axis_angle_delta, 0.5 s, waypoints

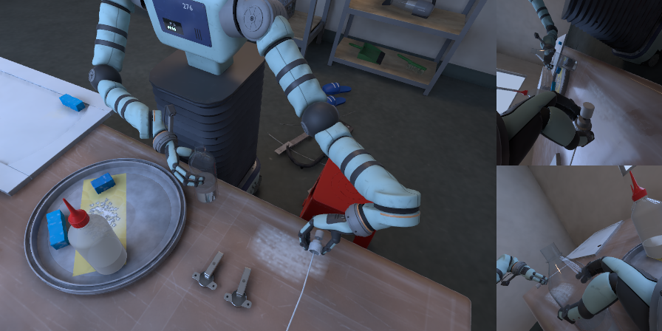R 425 271 119, -30 93 -22, 95 30 0, 54, tips 13 5 105, 17 71 105, 3 73 105. L 457 590 74, 37 1 -93, -5 100 -1, 22, tips 13 -22 104, 18 -55 105, 4 -57 105. Camera 791 563 679, -59 -27 -76, -47 88 5

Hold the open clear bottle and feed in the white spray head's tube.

right position: 0.0 0.0 0.0; gripper: 3.9; thumb: 0.1 1.9 -0.1; index: 0.0 -1.4 -0.2; middle: 0.0 -0.7 -0.1
left position: -0.7 -5.9 11.3; rotation: -0.33 0.49 0.81 24.2; gripper: 0.6; thumb: 0.2 -2.4 -0.8; index: -0.1 1.4 -0.5; middle: 0.0 0.9 -0.3
